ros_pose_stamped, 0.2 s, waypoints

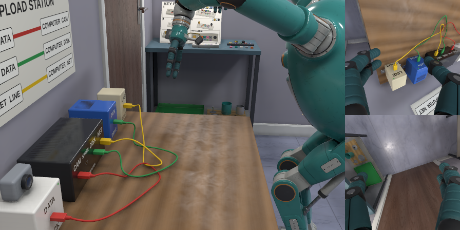R 527 -341 299, 0 0 -100, 0 100 0, 126, tips 0 -75 146, 12 74 147, -12 74 147. L 490 375 169, 2 51 -86, -26 83 48, 79, tips 0 49 146, 12 -48 147, -12 -48 147. Base. Camera 38 1422 474, 36 -85 -38, -92 -39 1
right_pose: {position: {x: 0.5274, y: -0.3415, z: 0.2991}, orientation: {x: 0.000, y: -1.000, z: 0.000, w: 0.000}}
right_gripper: {position: 0.1261}
right_thumb: {thumb_x: 0.0000, thumb_y: -0.0749, thumb_z: 0.1456}
right_index: {index_x: 0.0115, index_y: 0.0736, index_z: 0.1467}
right_middle: {middle_x: -0.0115, middle_y: 0.0736, middle_z: 0.1467}
left_pose: {position: {x: 0.4904, y: 0.3753, z: 0.1695}, orientation: {x: -0.125, y: 0.957, z: 0.259, w: 0.044}}
left_gripper: {position: 0.0793}
left_thumb: {thumb_x: 0.0000, thumb_y: 0.0487, thumb_z: 0.1456}
left_index: {index_x: 0.0115, index_y: -0.0477, index_z: 0.1469}
left_middle: {middle_x: -0.0115, middle_y: -0.0476, middle_z: 0.1466}
base: {forward: 0.0000, left: 0.0000, turn_left: 0.000}

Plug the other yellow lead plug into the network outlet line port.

finished: true
